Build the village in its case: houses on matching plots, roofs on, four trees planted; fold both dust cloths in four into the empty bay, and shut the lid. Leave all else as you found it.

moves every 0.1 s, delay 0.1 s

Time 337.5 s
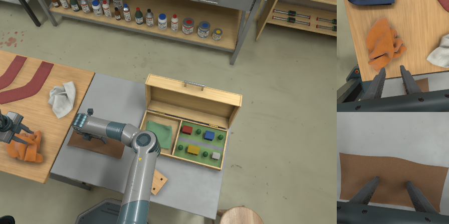C567 R399815341500600500597500476083e475727309 L324780333500600500524500597044e252706289

R501504498
hold
hold
hold
R501503498500500500493
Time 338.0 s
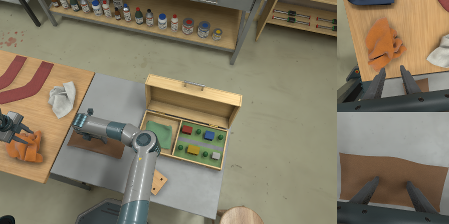C567 R399815341500600500597500476083e475727309 L324780333500600500524500597044e252706289

hold
hold
hold
R501503499500500500494
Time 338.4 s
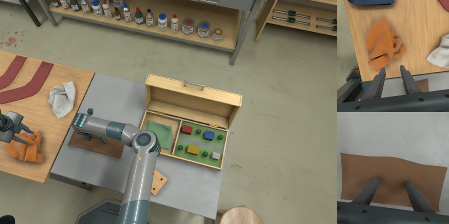C567 R399815341500600500597500476076e475727309 L324780333500600500524500597044e252706289

hold
hold
L501499499
R501504498500500500494
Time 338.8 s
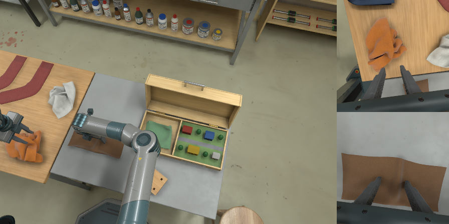C567 R399815342500600500597500475071e475727309 L324780333500600500524500597044e252706289

hold
R501503498
hold
R501503498500500500493
hold
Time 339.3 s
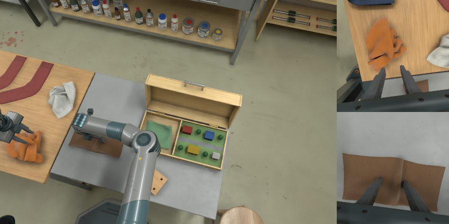C567 R399815342500600500597500475058e475727309 L324780333500600500524500597044e252706289

hold
hold
R501503498500500500494
hold
hold
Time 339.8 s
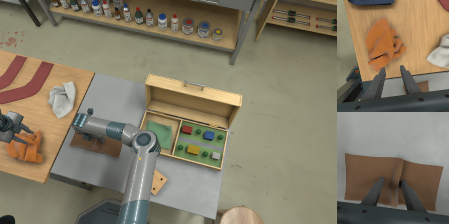C567 R399815342500600500597500475053e475727309 L324780333500600500524500597044e252706289

hold
R501504498500500500494
hold
R501503498
hold
R501503498500500500493
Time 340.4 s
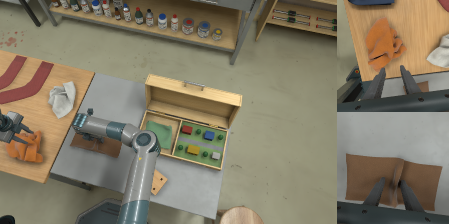C567 R399815341500600500597500475047e475727309 L324780333500600500524500597044e252706289

hold
hold
hold
R501504499500500500494
hold
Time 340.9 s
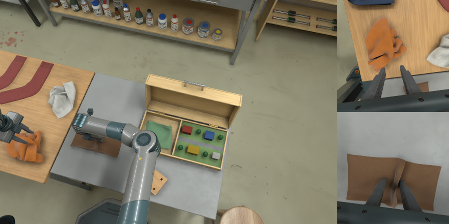C567 R399815341500600500597500475041e475727309 L324780333500600500524500597044e252706289

R501503498
hold
R501503498500500500493
hold
hold
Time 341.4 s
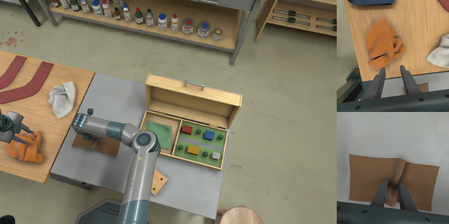C567 R399815341500600500597500475028e475727309 L324780333500600500524500597044e252706289

hold
R502504498500500500494
hold
R502503498
hold
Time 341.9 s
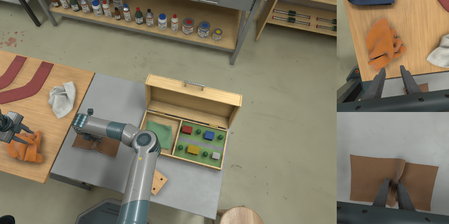C567 R399815341500600501597500475023e476727309 L324780333500600500524500597044e252706289

R501503499500500500494
hold
R501504499
hold
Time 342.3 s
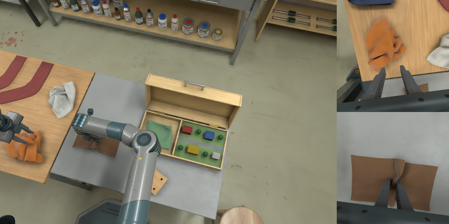C567 R399815341500600501597501475017e476727309 L324780333500600500524500597044e252706289

R502503498500500499493
hold
R502503498
hold
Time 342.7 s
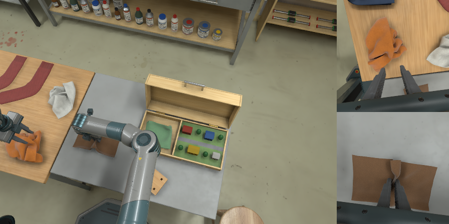C567 R399815342500600501597500475011e475727309 L324780333500600500524500597044e252706289

R502504498500500500496
hold
R502503498499500500503
hold
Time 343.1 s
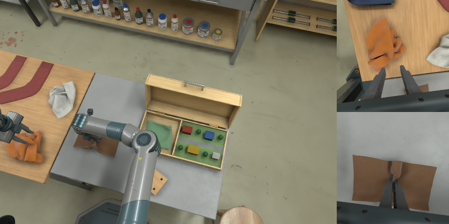C567 R399815341500600501597500475006e475727309 L324780333500600500524500597044e252706289

R501503499499500500495
R501503499500500500500
hold
hold
hold
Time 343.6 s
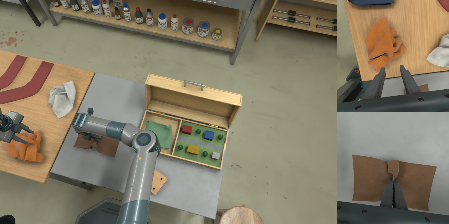C567 R399815341500600500597500475003e475727309 L324780333500600500524500597044e252706289

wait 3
R501495499
R502490499
R502480499
R502470499
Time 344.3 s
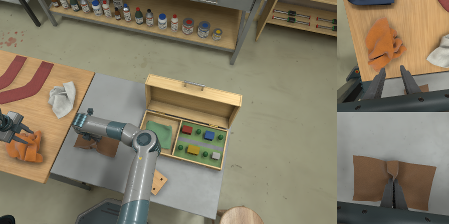C567 R399814342500600500597500475003e476727309 L324780333500600500524500597044e252706289

R502462499
R502457499
R502454499
R502453500
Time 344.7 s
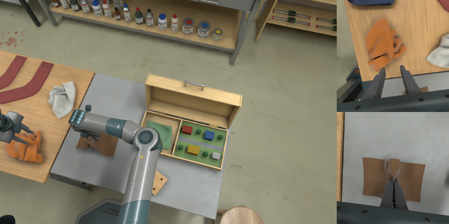C567 R400801342500600501597500475003e478719310 L324780333500600500524500597044e252706289

R502453500
R503453500
R506453501
R510455502
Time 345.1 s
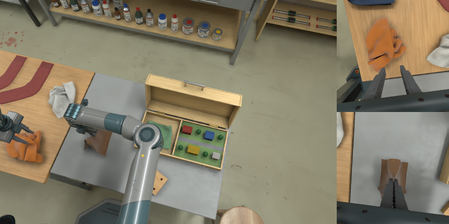C567 R400789342500600500597500475003e479712310 L324780333500600500524500597044e252706289

R519460505
R527467508
R535477511
R540486512
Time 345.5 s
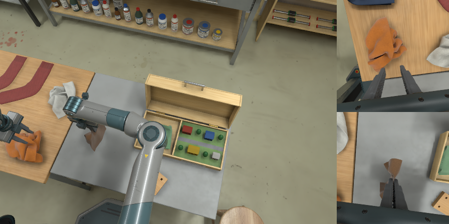C567 R407776345500600500597500476003e485704309 L324780333500600500524500597044e252706289

R543493513
R544498514
R544500514
R544501514500500499500
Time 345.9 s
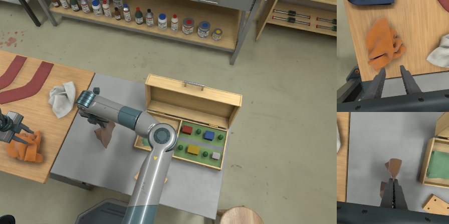C567 R420775349500600500597500476003e494703306 L324780333500600500524500597044e252706289

R545501514
R544501514
R543501513
R541501513
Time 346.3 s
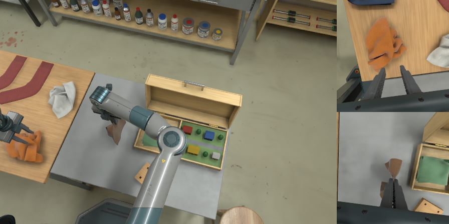C567 R433775354500600500597500476003e502703303 L324780333500600500524500597044e252706289

R536501511
R531500510
R525500507
R519500505
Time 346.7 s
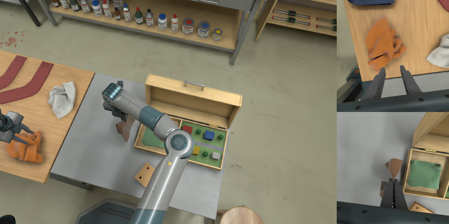C567 R443776358500600500597500475003e507704301 L324780333500600500524500597044e252706289

R512500502
R507499501
hold
hold
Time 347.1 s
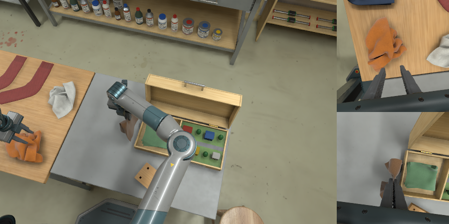C567 R446776359501600500597499476003e508704300 L324780333500600500524500597044e252706289

hold
hold
hold
hold
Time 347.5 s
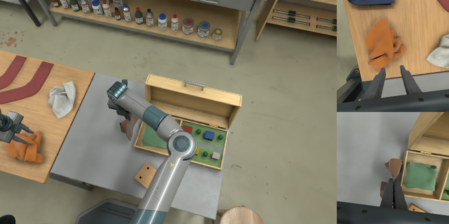C567 R446776359501600500597499476003e508704300 L324780333500600500524500597044e252706289

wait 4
R504501498
R509504498500500501500
R515508498
R521510498
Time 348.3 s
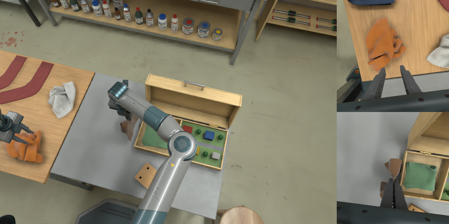C567 R448777359500600500597500476003e510705300 L324780333500600500524500597044e252706289

R525512498
R528514498500500501500
R529515496500500502500
R529515494501500503500
